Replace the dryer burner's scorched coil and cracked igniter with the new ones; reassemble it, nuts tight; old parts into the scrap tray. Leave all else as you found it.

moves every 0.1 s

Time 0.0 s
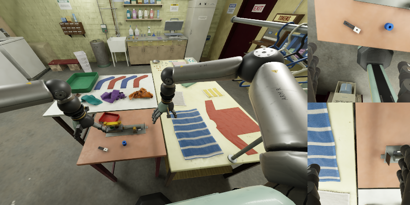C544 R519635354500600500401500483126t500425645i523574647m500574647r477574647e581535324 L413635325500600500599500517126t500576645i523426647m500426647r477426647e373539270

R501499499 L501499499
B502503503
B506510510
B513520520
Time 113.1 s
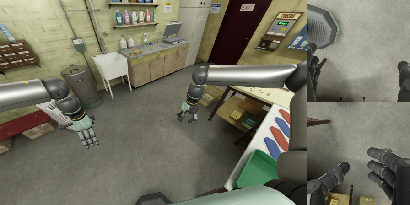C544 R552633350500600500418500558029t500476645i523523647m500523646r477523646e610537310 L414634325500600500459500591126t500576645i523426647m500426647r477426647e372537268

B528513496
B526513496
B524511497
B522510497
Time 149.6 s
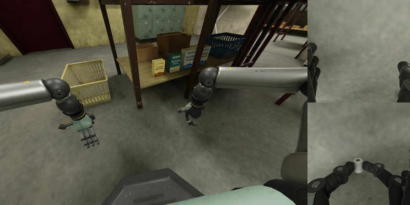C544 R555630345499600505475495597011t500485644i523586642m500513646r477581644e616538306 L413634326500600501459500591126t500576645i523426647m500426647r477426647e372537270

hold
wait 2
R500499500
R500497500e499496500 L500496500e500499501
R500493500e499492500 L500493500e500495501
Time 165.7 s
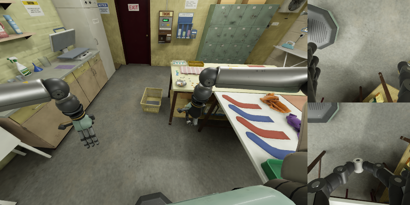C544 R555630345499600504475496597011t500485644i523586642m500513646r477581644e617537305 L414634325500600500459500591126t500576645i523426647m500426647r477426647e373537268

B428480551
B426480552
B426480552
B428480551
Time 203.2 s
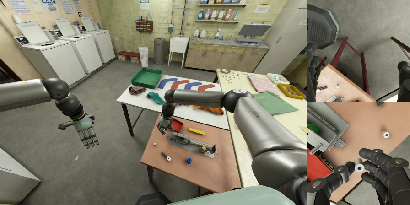C544 R519671355495600497411494455012t500485644i523510646m500514647r477511646e583572324 L414634325500600501459500591126t500576645i523426647m500426647r477426647e373537269

R484541512
R487538510
R489534507
R492531504
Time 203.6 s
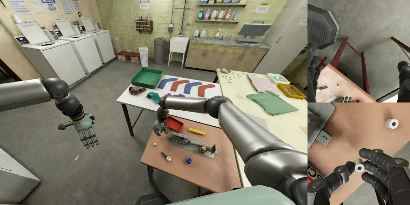C544 R512688360495600497411494455012t500485644i523510646m500514647r477511646e571582325 L414633325500600501459500591126t500576645i523426647m500426647r477426647e372537268

R497524501
R500515500
R501507499
hold
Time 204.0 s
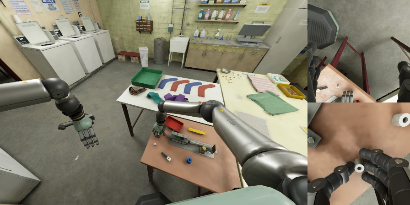C544 R511696360495600497411494455011t500485644i523510646m500514647r477511646e567586324 L414633325500600501459500591126t500576645i523426647m500426647r477426647e373537269

hold
hold
R501500499
Rt500503500
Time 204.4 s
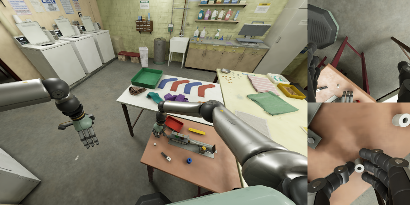C544 R511696360495600497411494455011t500485644i523510646m500514647r477511646e567586324 L414633325500600501458500591126t500576645i523426647m500426647r477426647e373537269

R501500499500499500500t500501500m500498500
Rt500499500m500501500
Ri500501500r500501500
R501500499500501500500i500502500m500501500r500502500
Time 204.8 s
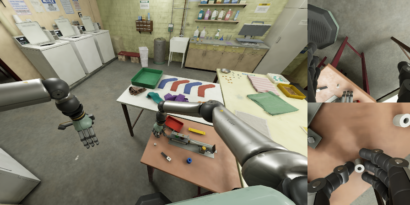C544 R511696361495600497411494455014t500484645i523510646m500515647r477511646e566586324 L414633325500600501459500591126t500576645i523426647m500426647r477426647e373537269

Rt500499500m500501500
R501497498t500497500i500504500m500503500r500504500
R501487498t500493500i500508500m500506500r500508500
R502474499t500490500i500512501m500509500r500511501
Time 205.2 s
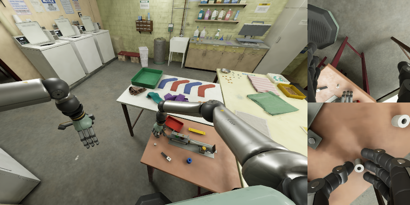C544 R512694360495600497411494455019t500482645i523514646m500518647r477515646e568585324 L414633325500600501459500591126t500576645i523426647m500426647r477426647e373537269

R507465498500497500500t500490500i500512501m500509500r500511501
R514459496500493500500
R520456494500489500500
R523455493500487500500r500502500
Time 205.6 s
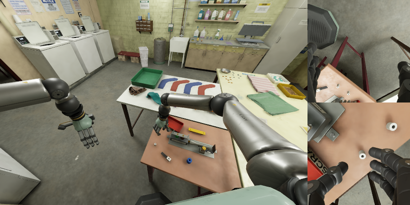C544 R516677359495600497415494447036t500473645i523525647m500527647r477525647e578576325 L414633325500600501459500591126t500576645i523426647m500426647r477426647e373537269

R527460492500486500500i500501500
R530467492499485500500e528475495
R531478491499484500500e524475495
R530488491500483500500e520481495
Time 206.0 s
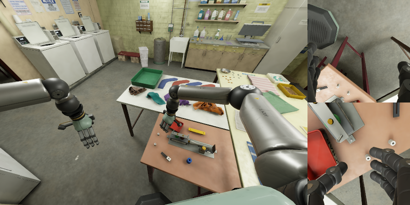C544 R528663356496600496429494430038t500472645i523526647m500527647r477526647e590565323 L414633325500600501458500591126t500576645i523426647m500426647r477426647e372537269

R531495491500482500500
R533497491499481500500
R532499491499482500500
R530500491500483500500
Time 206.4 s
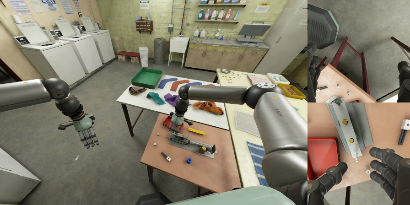C544 R542662353497600495451494413038t500472645i523526647m500527647r477526647e601561319 L414634325500600500459500591126t500576645i523426647m500426647r477426647e372537269

R526502492500485500500
R522506493500487500500
R514514495500492500500
R507521497
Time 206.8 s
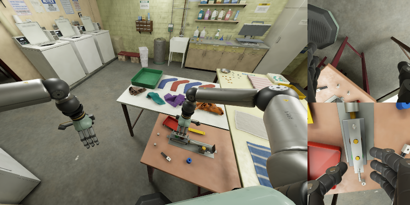C544 R551666350497600494468494405038t500472645i523526647m500527647r477526647e606562315 L413634325500600501458500591126t500576645i523426647m500426647r477426647e372537269

R502524498
R500525499
R500523499
R500520499
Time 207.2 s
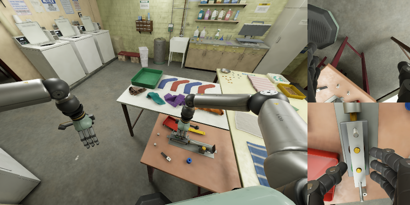C544 R552677350498600494468493405038t500472645i523526647m500527647r477526647e605567316 L414634325500600500459500591126t500576645i523426647m500426647r477426647e372537269

R500512499
R500504499
hold
hold
Rt500503500i500496500m500496500r500496500
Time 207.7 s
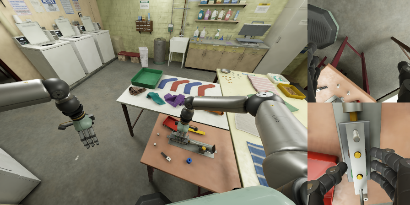C544 R552680350498600494468494405038t500472645i523526647m500527647r477526647e604569316 L414634325500600501459500591126t500576645i523426647m500426647r477426647e372537269

Rt500507500i500495500m500494500r500495500
Rt500510500i500495500m500494500r500495500
Rt500505500i500495500m500494500r500495500
Rt500505500i500495500m500494500r500495500
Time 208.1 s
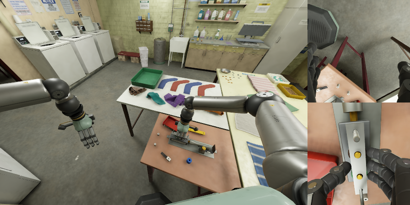C544 R552680350498600494468494405024t500479645i523521647m500521647r477521647e604569316 L414634325500600501458500591126t500576645i523426647m500426647r477426647e372537269

Rt500502499i500499499m500498499r500499499
Rt500505499i500498499m500498499r500498499
Rt500508497i500497498m500497498r500497498
R500496499t500508497i500496499m500496498r500496499
R500490499t500508497i500495499m500495498r500496499
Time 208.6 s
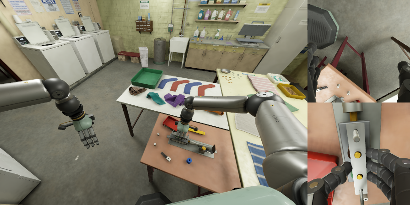C544 R552680350498600494468494405020t500481644i523519646m500519646r477519646e604569316 L414634325500600500459500591126t500576645i523426647m500426647r477426647e372537269

R500483499
R500478498i500496499m500495499
R500475499
R501475498
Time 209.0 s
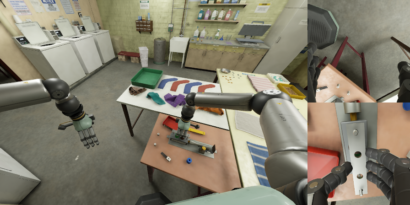C544 R552671350498600494468494405020t500481644i523519646m500519646r477519646e606565315 L414634325500600501459500591126t500576645i523426647m500426647r477426647e372537269

R500480499
R500491499
hold
hold
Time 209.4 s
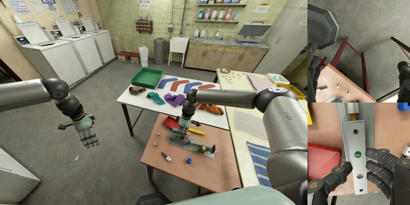C544 R552666350498600494468494405020t500481644i523519646m500519647r477519646e607563315 L413634325500600501458500591126t500576645i523426647m500426647r477426647e372537269

hold
R494492498500503500500
R488486498500508500500
R480488499500519500500
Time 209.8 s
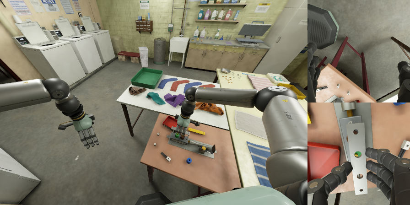C544 R548663350497600494460494409020t500481644i523519646m500519647r477519646e606562315 L413634325500600501459500591126t500576645i523426647m500426647r477426647e372537269

R474494499500529499500
R467498499500537499500
R462499499500541500500
R458500498500544500500e474509512
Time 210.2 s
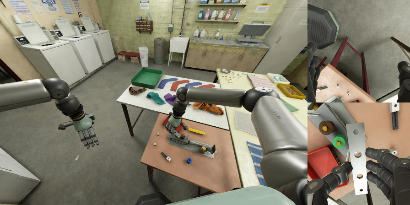C544 R534663350495600496417494444020t500481644i523519646m500519647r477519646e599566319 L414634325500600500458500591126t500576645i523426647m500426647r477426647e372537269

R456502498500545500500e470505513
R458509498500544500500e466507513
R465518499500539500500e468512510
R471529498501531500500
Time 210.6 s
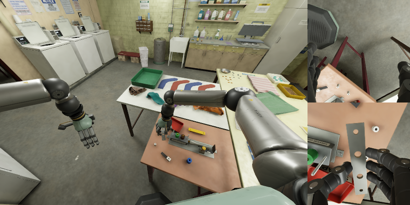C544 R517668350494600500400494501020t500481644i523519646m500519647r477519646e586569324 L414634325500600501459500591126t500576645i523426647m500426647r477426647e373537269

R477537499501524500500
R482539499500520501500
R487535499500517501500
R491531498501511500500
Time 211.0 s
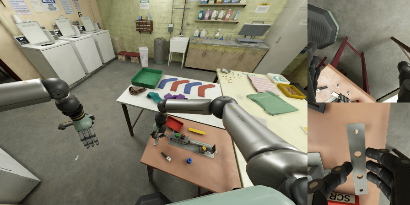C544 R509685350494600501404494529020t500481644i523519646m500519647r477519646e576580324 L414633325500600501459500591126t500576645i523426647m500426647r477426647e373537268

R494527498501505500500
R497520499
R500512500
R502505499
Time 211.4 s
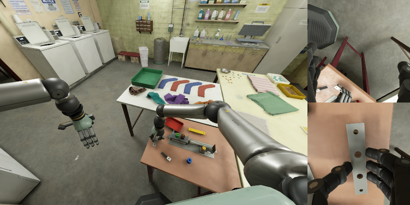C544 R508693350495600502405494531020t500481644i523519646m500519647r477519646e572586323 L414633325500600501459500591126t500576645i523426647m500426647r477426647e373537269

hold
R501499499
R501499499500501500500
hold
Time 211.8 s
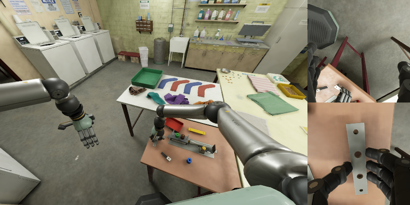C544 R508693350495600502405494532020t500481644i523519646m500519647r477519646e572587323 L414633325500600501458500591126t500576645i523426647m500426647r477426647e372537269

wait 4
R501498499
hold
hold
hold
Rt500504499i500498500m500498500r500498500
R501499499500499500500t500501500i500499500m500499500r500499500
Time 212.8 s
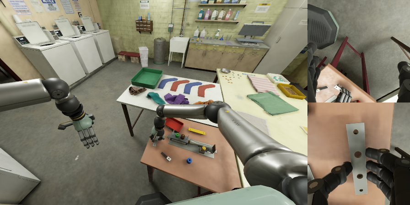C544 R508693350495600502405494532020t500481644i523519646m500519647r477519646e572586323 L414633325500600501459500591126t500576645i523426647m500426647r477426647e373537269

Rt500499500i500501500m500501500r500501500
R501499499
R501499499500501500500t500499500i500501500m500501500r500501500
R501497499t500499500i500502500m500502500r500502500
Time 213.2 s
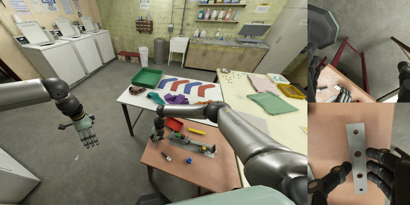C544 R508693350495600502405494531023t500480645i523520647m500520647r477520646e572586323 L414633325500600501459500591126t500576645i523426647m500426647r477426647e373537269

R502487499t500494500i500505500m500505500r500505500
R504474499501498501500t500491500i500508500m500508500r500509500
R511466499500491500500t500491500r500507500
R519463498500483500500
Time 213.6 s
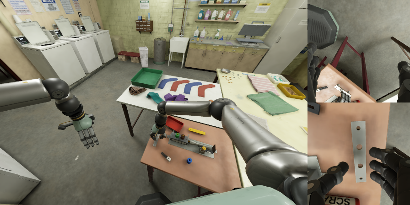C544 R510684350494600502404494526037t500473645i523527647m500527647r477527647e577581324 L414633325500600501459500591126t500576645i523426647m500426647r477426647e373537269

R525461498500478500500i500502500
R530459498500474500500
R534464498499470500500
R539471498499466500500
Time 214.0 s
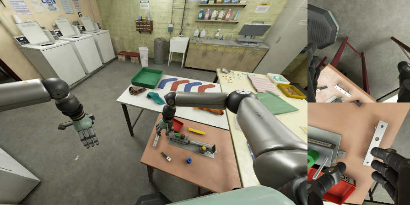C544 R522667349494600500401494488041t500470645i523528647m500528647r477529647e590570323 L414633325500600501459500591126t500576645i523426647m500426647r477426647e372537269

R545481498500460500500
R549491498500455500500
R549497498500455499500e525486488
R544498498500459500500e520487490
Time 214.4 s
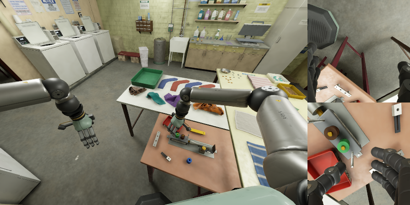C544 R542662349495600496427494432042t500469645i523529647m500528647r477529647e604563317 L413633325500600501459500591126t500576645i523426647m500426647r477426647e372537269

R537500498500463500500
R530502498500467500500
R521509498500479499500
R514516499500490499500
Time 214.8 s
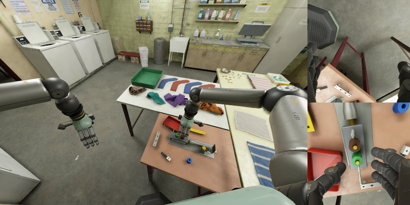C544 R555664349498600495464494407042t500469645i523529647m500528647r477529647e610560313 L413633325500600501459500591126t500576645i523426647m500426647r477426647e372537269

R508522499500496500500
R502524499
R500524499
R500524498
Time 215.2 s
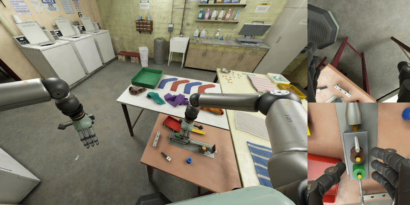C544 R557674349498600494468494406042t500469645i523529647m500528647r477529647e609565313 L413633325500600501459500591126t500576645i523426647m500426647r477426647e372537269

R500523498
R500520499
R500512499
hold
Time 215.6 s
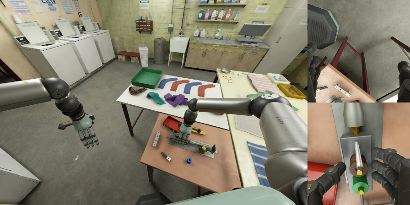C544 R557683348498600494468494406042t500469645i523529647m500528647r477529647e607570314 L414633325500600501459500591126t500576645i523426647m500426647r477426647e372537269

hold
hold
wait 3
R499499499
hold
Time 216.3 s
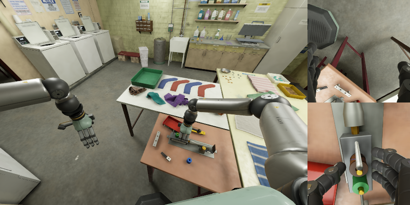C544 R557683349498600494468494406042t500469645i523529647m500528647r477529647e607570314 L413633325500600501458500591126t500576645i523426647m500426647r477426647e372537269

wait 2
Rt500504500i500496500m500496500r500497500
Rt500507500i500495500m500494500r500493500
Rt500507500i500495500r500490500
Ri500495500m500494500r500495500
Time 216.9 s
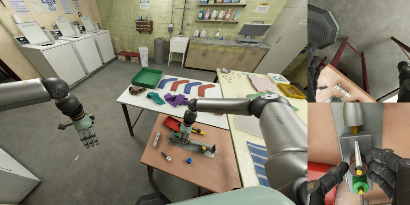C544 R557683349498600494468494406031t500475645i523524647m500523647r477522647e607570314 L414633325500600501459500591126t500576645i523426647m500426647r477426647e372537269

Rt500505500i500495500m500495500r500495500
Rt500501500i500499500m500499500r500499500
Rt500504499i500499500m500498499r500498500
Rt500506498i500498499m500496498r500497499
R501496499t500505498i500499499r500498499
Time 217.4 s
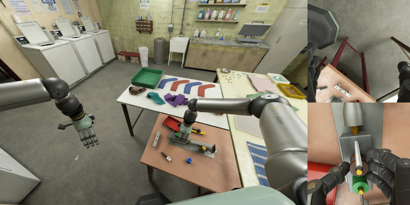C544 R557683349498600494468494406026t500478645i523521646m500521647r477519646e607570314 L414633325500600501459500591126t500576645i523426647m500426647r477426647e372537269

R501491499t500504499i500498500m500496499r500498500
R500485499i500499500r500499500e499491502
R500481499m500495499
R500479499t500504499
